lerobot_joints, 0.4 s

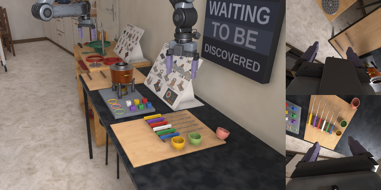R joints 8 112 -87 97 -11 16 -113, 80 -699 307, 0 0 -100, 36 -93 0, 92. L joints -38 -7 14 134 35 -97 -20, 182 348 261, 0 0 -100, 50 -87 0, 94. Torso joints 648. Base. Camera -601 -1359 633, 55 73 -41, 80 -60 1
{"right_j1.pos": 8.0, "right_j2.pos": 112.3, "right_j3.pos": -87.1, "right_j4.pos": 96.8, "right_j5.pos": -10.8, "right_j6.pos": 15.6, "right_j7.pos": -112.6, "right_grip.pos": 98, "left_j1.pos": -38.0, "left_j2.pos": -6.7, "left_j3.pos": 14.3, "left_j4.pos": 133.6, "left_j5.pos": 34.6, "left_j6.pos": -96.6, "left_j7.pos": -19.9, "left_grip.pos": 100, "t1.pos": 647.8, "forward.pos": 0.0, "left.pos": 0.0, "turn_left.pos": 0.0}

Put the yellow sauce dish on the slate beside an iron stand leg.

{"right_j1.pos": 8.0, "right_j2.pos": 112.3, "right_j3.pos": -87.2, "right_j4.pos": 97.0, "right_j5.pos": -10.8, "right_j6.pos": 15.5, "right_j7.pos": -112.6, "right_grip.pos": 98, "left_j1.pos": -38.0, "left_j2.pos": -6.8, "left_j3.pos": 14.6, "left_j4.pos": 133.7, "left_j5.pos": 34.6, "left_j6.pos": -96.5, "left_j7.pos": -20.3, "left_grip.pos": 100, "t1.pos": 647.8, "forward.pos": 36.4, "left.pos": -55.0, "turn_left.pos": -2.8}
